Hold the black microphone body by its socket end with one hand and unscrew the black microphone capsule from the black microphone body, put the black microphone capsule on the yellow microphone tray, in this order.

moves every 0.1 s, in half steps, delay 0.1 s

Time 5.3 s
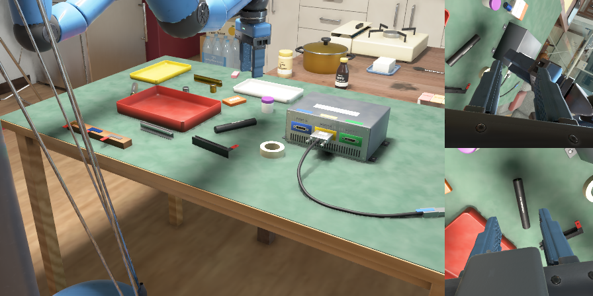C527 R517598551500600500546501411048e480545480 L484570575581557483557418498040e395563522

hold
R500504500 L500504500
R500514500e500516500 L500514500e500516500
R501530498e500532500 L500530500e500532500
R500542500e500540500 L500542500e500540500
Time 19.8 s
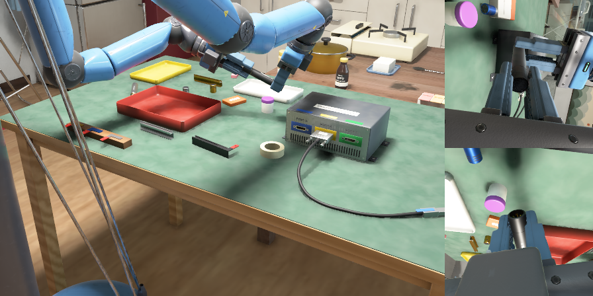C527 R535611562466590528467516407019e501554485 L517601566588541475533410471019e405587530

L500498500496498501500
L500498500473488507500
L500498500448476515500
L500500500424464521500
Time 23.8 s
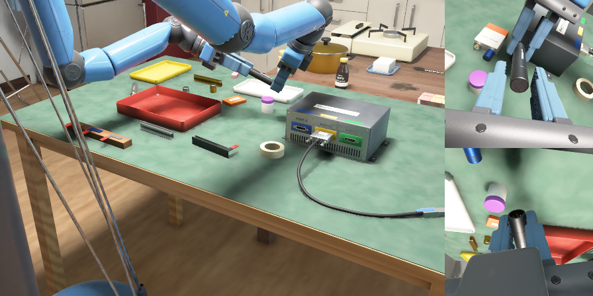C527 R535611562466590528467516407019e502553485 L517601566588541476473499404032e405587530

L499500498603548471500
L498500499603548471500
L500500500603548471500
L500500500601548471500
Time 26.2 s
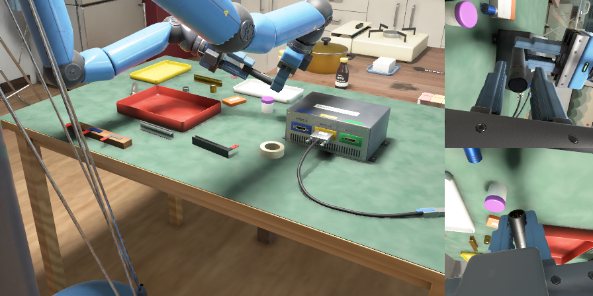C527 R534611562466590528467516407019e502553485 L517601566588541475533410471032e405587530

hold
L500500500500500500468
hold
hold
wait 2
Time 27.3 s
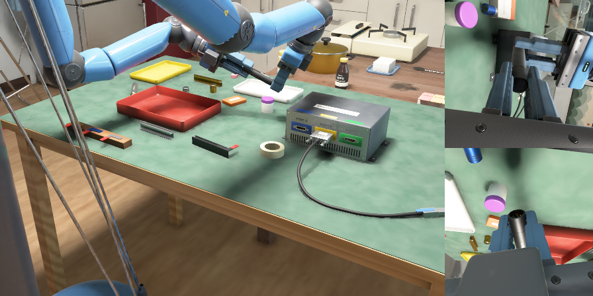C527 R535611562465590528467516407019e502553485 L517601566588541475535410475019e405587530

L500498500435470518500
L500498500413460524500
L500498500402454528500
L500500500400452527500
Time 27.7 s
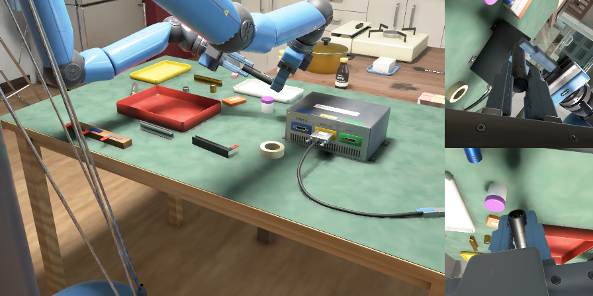C527 R535611562465589528467516407019e502553485 L517601566588541475547418532019e405587530

L501500498397452529500
L501498498397454529500
L500498500397454529500
L500498500397452529500
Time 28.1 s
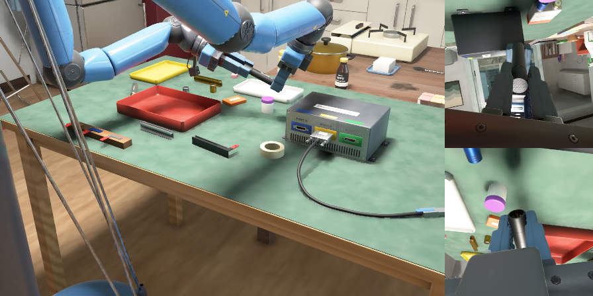C527 R535611562465589528466516407019e502553485 L517601566588541475536479591019e405587530

L500498500397452529500
L501498498398454527500
L501498498398454527500
L500498500398452527500
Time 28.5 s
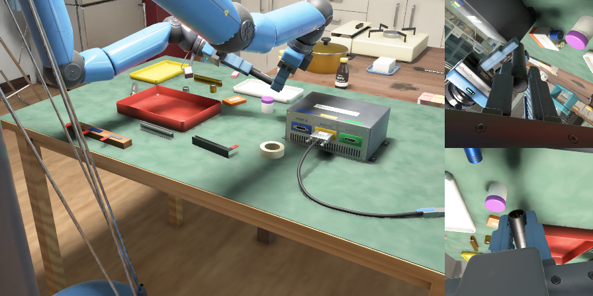C527 R535611562466590528466516407019e502553485 L517601566588541475492563577019e404587530

L500498500398452527500
L500498500398454527500
L500498500398454527500
L500498500398452527500
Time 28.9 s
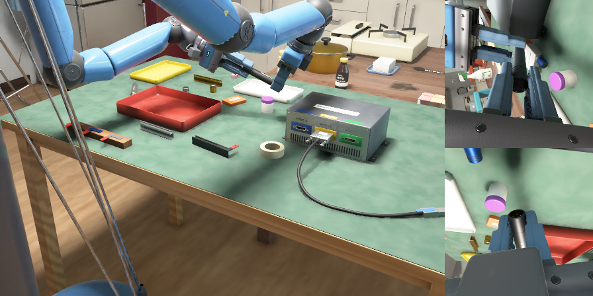C527 R535611562466590528466516407019e502553485 L517601566588541475458591503019e405587530

L500498500398452527500
L500498500398452527500
L500498500398452527500
L500498500397452529500
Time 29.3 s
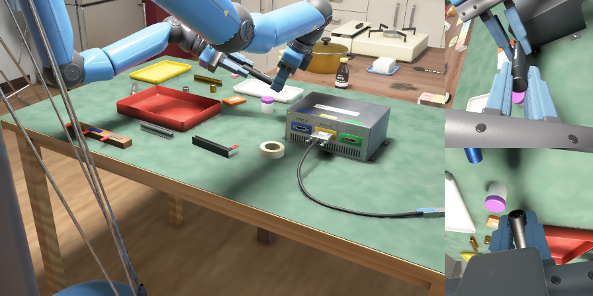C527 R535611562466590528467516407019e502553485 L517601566588541475454559434019e404587530

L498498501397452529500
L496498501398452527500
L496498501406456525500
L496496501424464521500
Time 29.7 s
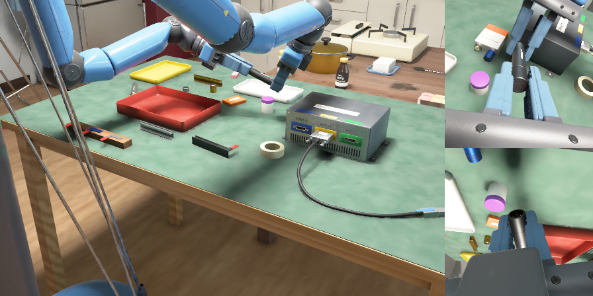C527 R534611562466590528467516407019e501553486 L517601566588541475481484403019e404587530

L496496501449476513500
L498498501478490505500
hold
hold
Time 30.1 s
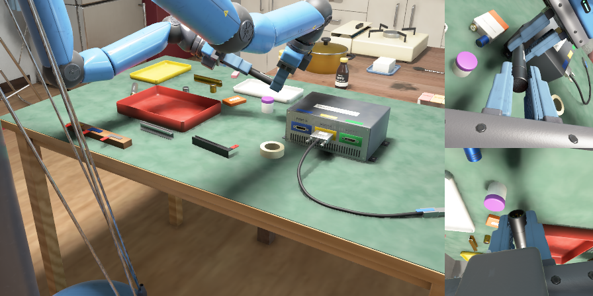C527 R534611562465590528467516407019e501553486 L517601566588541475497453412019e404587530

L500498500501500498513
L502500499505502497500
L501500498527512493500
L500500500552524485500
L500500500577536477500
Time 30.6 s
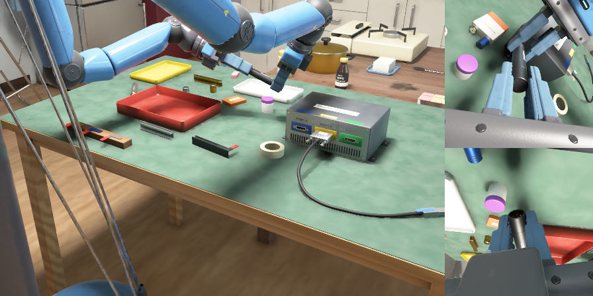C527 R534611562466590528467516407019e502553485 L517601566588541476492461408019e404587530

L500500500594544473500
L499500498601546471500
L499498498603546471500
L500498500603546471500
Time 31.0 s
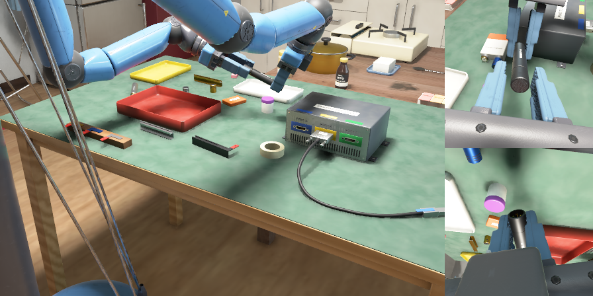C527 R534611562466590528467516407019e502553485 L517601566588540475462529412032e404587530

L500500500603548471500
L500500500601548471500
L500500500601548471500
L500498500603546471500
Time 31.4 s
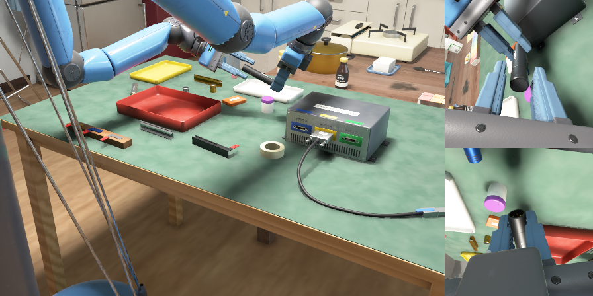C527 R534611562466590528467516407019e502553485 L517601566588540475455586477032e404587530

L498498499603546471500
L499500498603548471500
L501500498603548471500
L500498500603546471500
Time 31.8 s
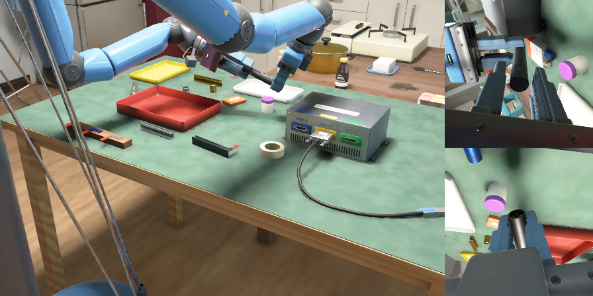C527 R534611562466590528467516407019e502553485 L517601566588540475481579559032e404587530

L500498500603546471500
L498500499603548471500
L498500499603548471500
L500500500603546471500
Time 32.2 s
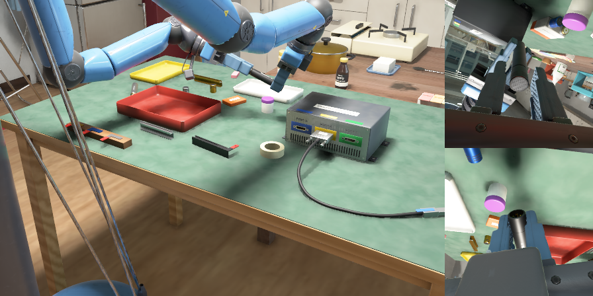C527 R534611562466590528467516407019e502553485 L517601566588540475522513597032e405587530

L500498500603546471500
L500500500603546471500
L500500500603546471500
L498500499600548473500
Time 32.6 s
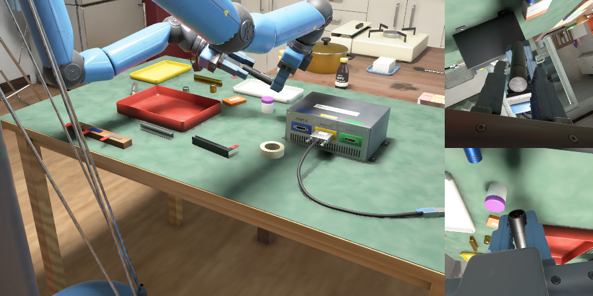C527 R534611562466590528467516407019e502553485 L517601566588541475546437563032e404587530

L498498499598546472500
L500498500585538475500
L501500498565530482500
L500500500536516491500
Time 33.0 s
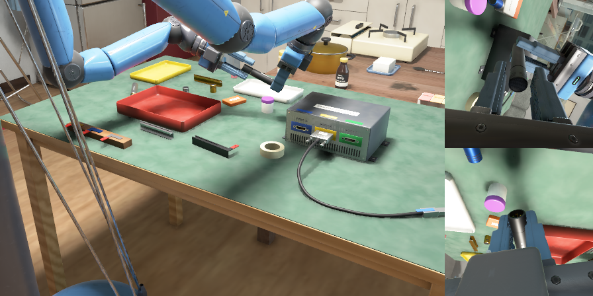C527 R534611562466590528467516407019e502553485 L517601566588541475539409488032e404587530

L500500500511504497500
hold
L498498499500500500500
L500498500500500500468
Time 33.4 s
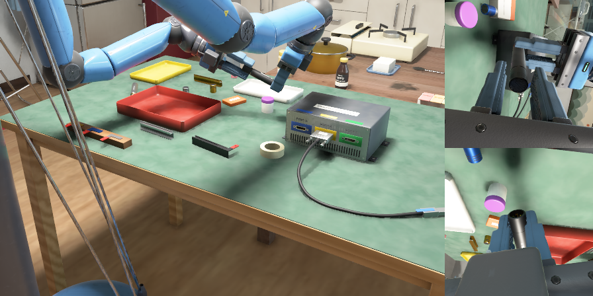C527 R534611562466590528467516407019e502553485 L517601566588541476534410471032e404587530

L500500500
hold
hold
hold
hold
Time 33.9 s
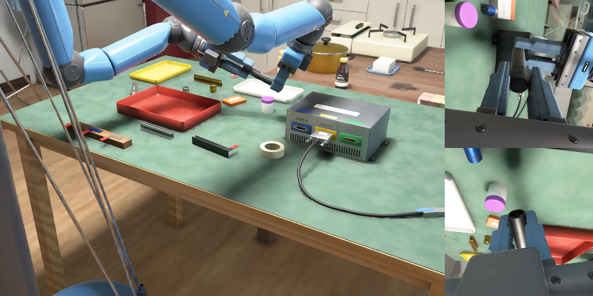C527 R534611562465590528467516407019e502553485 L517601566588541476534410471019e404587530

L500498500496498501500
L500498500473488507500
L500500500448476515500
L501500498424466521500
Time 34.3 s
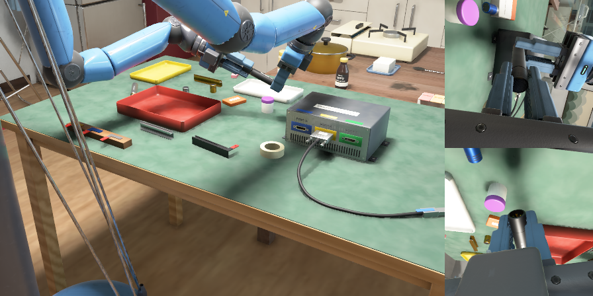C527 R534611562465590528467516407019e502553485 L517601566588541476537409480019e404587530

L499500498406458525500
L499498498400454527500
L498498499397454529500
L500498500397454529500
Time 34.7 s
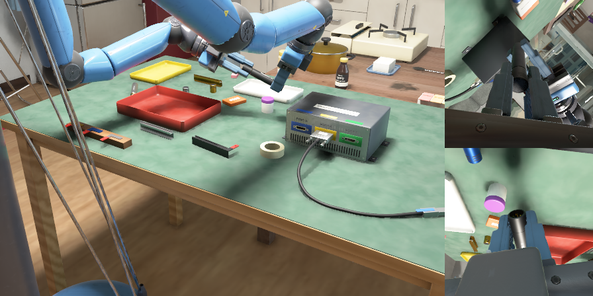C527 R534611562466590528467516407019e502553485 L517601566588541476547435560019e404587530

L501498498397454529500
L501498498397454529500
L501498498398454527500
L500498500396452526500
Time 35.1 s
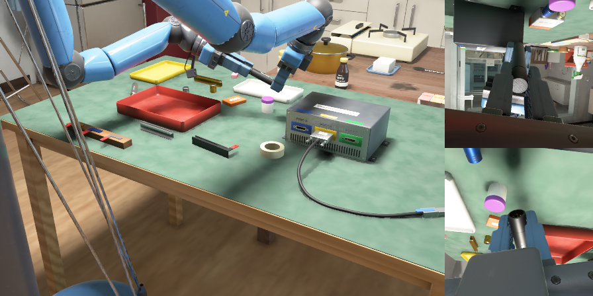C527 R535611562465590528466516407019e502553485 L517601566588541475528499596019e405587530

L500498500396452526500
L500498500398454527500
L500498500398454527500
L500498500398452527500
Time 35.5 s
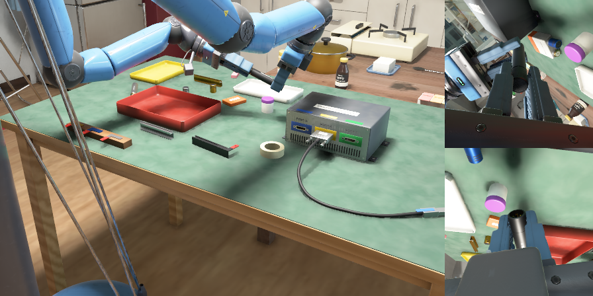C527 R535611562466590528466516407019e502553485 L517601566588541475487570570019e404587530

L500498500398452527500
L500498500398452527500
L500498500398452527500
L500498500398452527500
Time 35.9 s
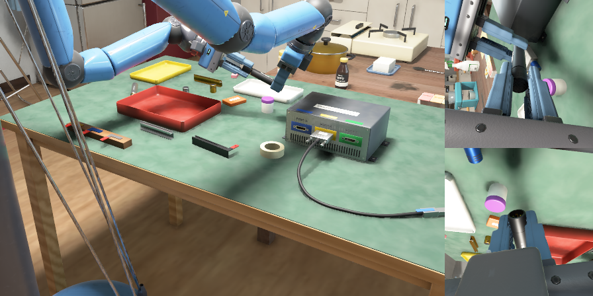C527 R535611562466590528467516407019e502553485 L517601566588541475456589492019e404587530

L500498500398452527500
L500498500398452527500
L498498501397452529500
L498498501397452529500
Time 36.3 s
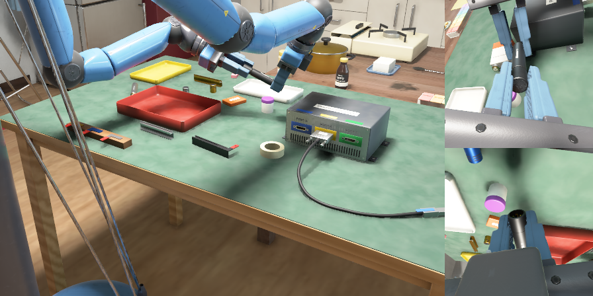C527 R535611562466590528467516407019e502553485 L517601566588541475458542420019e404587530

L496498501402454528500
L496498501415460523500
L496498501435468518500
L496498501464482509500
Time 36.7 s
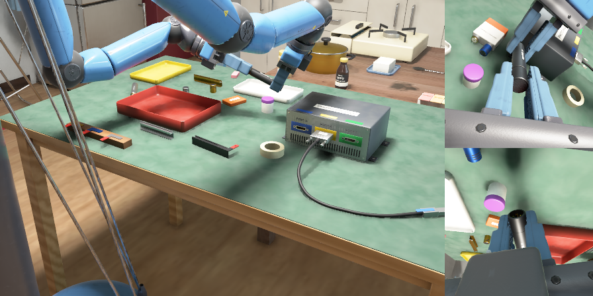C527 R534611562465590528467516407019e501553486 L517601566588541475488469406019e404587530

hold
L496498501498500499500
hold
hold
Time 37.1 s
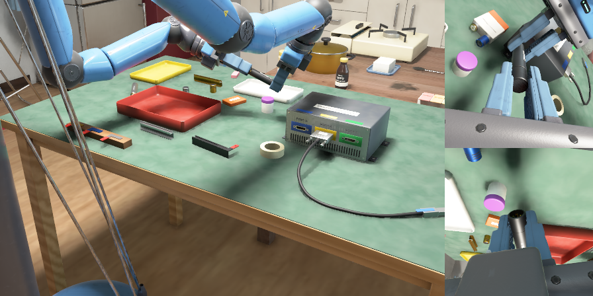C527 R534611562465590528467516407019e501553486 L517601566588541476497453412019e404587530

L500498500501500498513
L502500499505502497500
L502500499527512493500
L501500498554524485500
L500498500578536477500
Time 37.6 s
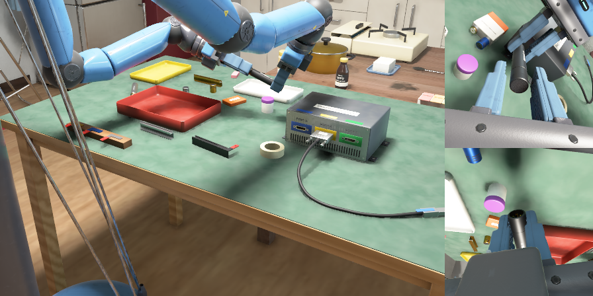C527 R534611562466590528467516407019e502553485 L517601566588541476493461408032e404587530

L498500499594544473500
L498500499600546473500
L501500498603548471500
L501498498603548471500
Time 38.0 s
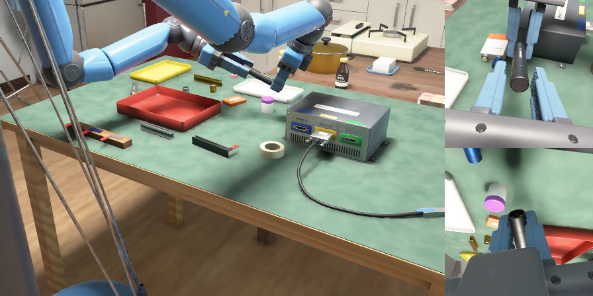C527 R534611562466590528467516407019e502553485 L517601566588540476463529412032e404587530

L500500500603548471500
L498500499603548471500
L500498500601546471500
L500498500601546471500
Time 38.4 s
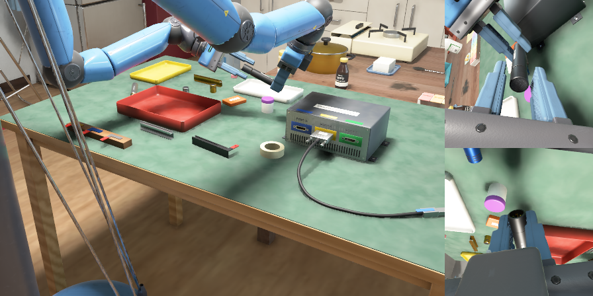C527 R535611562466590528467516407019e502553485 L517601566588540475454586477032e404587530

L498500499603548471500
L498500499603548471500
L500500500603546471500
L500498500603546471500
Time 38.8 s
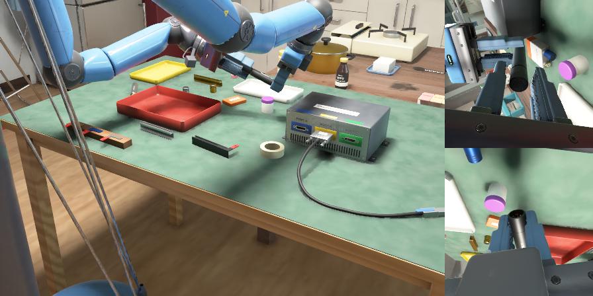C527 R534611562466590528467516407019e502553485 L517601566588540475481579559032e404587530

L501498498603546471500
L500500500603548471500
L498500499602548473500
L500498500603546471500
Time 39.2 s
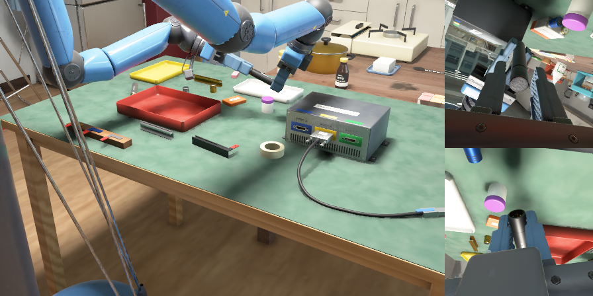C527 R534611562466590528467516407019e502553485 L517601566588540475522513597032e404587530

L500500500601546471500
L500500500601548471500
L500498500603548471500
L500498500603546471500
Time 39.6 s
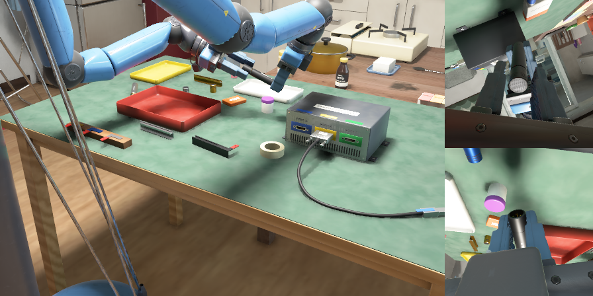C527 R534611562466590528467516407019e502553485 L517601566588541475547438563032e405587530

L498500499600544473500
L498500499585538477500
L501500498565530482500
L501500498536518489500
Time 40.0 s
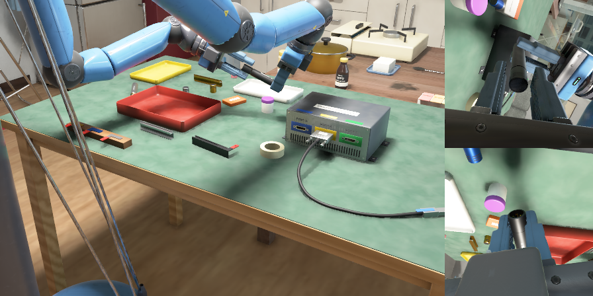C527 R534611562466590528467516407019e502553485 L517601566588541476540409488032e404587530

hold
hold
L500498500500500500500
L500498500500500500468
hold
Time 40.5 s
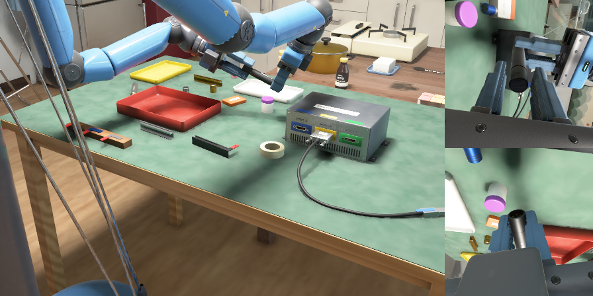C527 R534611562466590528467516407019e502553485 L517601566588541475533410471032e404587530

hold
hold
hold
hold
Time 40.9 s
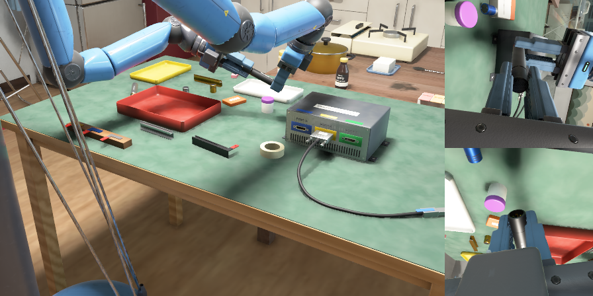C527 R535611562465590528467516407019e502553485 L517601566588541475534410471019e404587530

L498498499496498501500
L498498499473488507500
L500500500448476515500
L500500500424464521500
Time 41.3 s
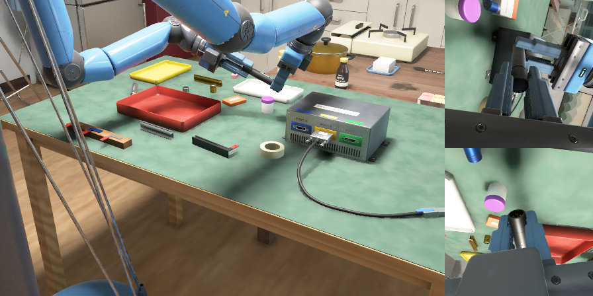C527 R534611562465590528467516407019e502553485 L517601566588541475539409486019e404587530

L500498500406456525500
L498498499400454527500
L498498499397454529500
L500498500397454529500
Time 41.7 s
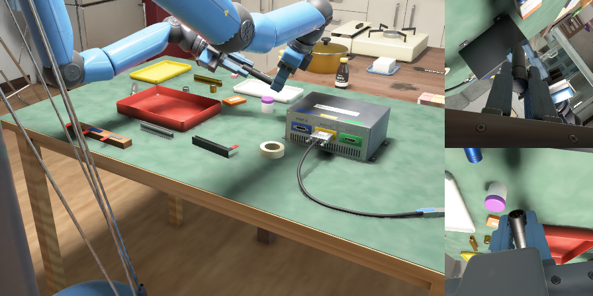C527 R534611562465590528467516407019e502553485 L517601566588541475547435560019e404587530

L500498500397454529500
L501498498397454529500
L499498498398452527500
L498498499398454527500
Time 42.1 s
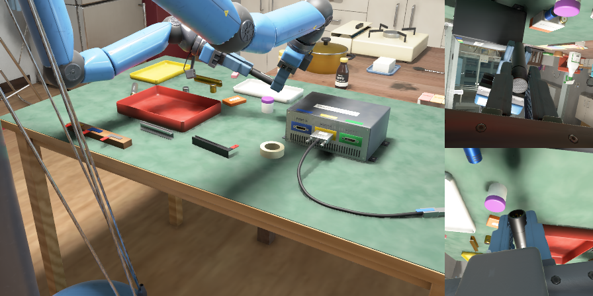C527 R535611562465590528467516407019e502553485 L517601566588541476518519597019e404587530

L500498500398454527500
L500498500397454529500
L500498500398454527500
L500498500398452527500
